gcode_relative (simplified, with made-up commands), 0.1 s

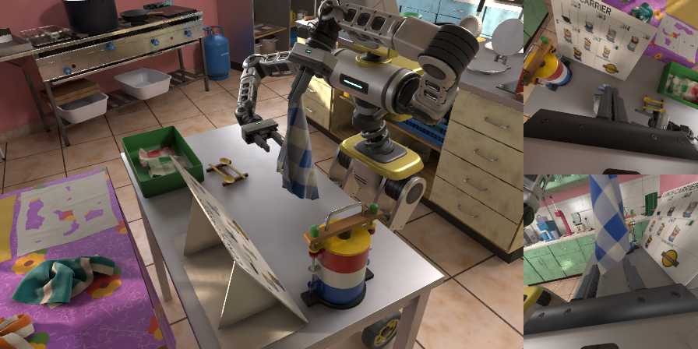R 349 -72 166, 9 99 -7, 100 -9 0, 42. L 388 81 385, 57 5 -82, 9 -100 0, 2. Base. Camera 920 800 757, -43 -71 -56, -84 53 -4

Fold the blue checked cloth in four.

T2 G91 G1 X0.0 Y0.0 Z0.0 A0.0 B0.0 C0.0 S0.0
